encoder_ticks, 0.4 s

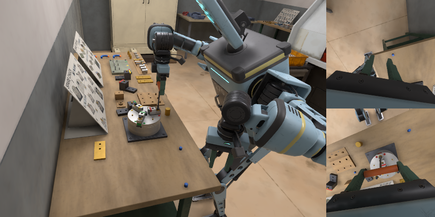R joints 136 18 -86 99 108 -96 -91, 447 -26 225, 0 0 -100, 11 99 0, 89. L joints 133 85 -87 120 -80 104 -83, 383 428 182, 0 0 -100, 87 -49 0, 36. Torso joints 382. Base. Camera 714 813 661, -28 -80 -53, -96 28 8
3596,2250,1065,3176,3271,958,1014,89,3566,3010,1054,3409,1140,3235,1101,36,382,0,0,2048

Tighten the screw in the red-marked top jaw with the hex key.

3648,2245,1002,3170,3307,1008,1615,79,3565,3010,1054,3409,1140,3234,1101,36,383,0,0,2048
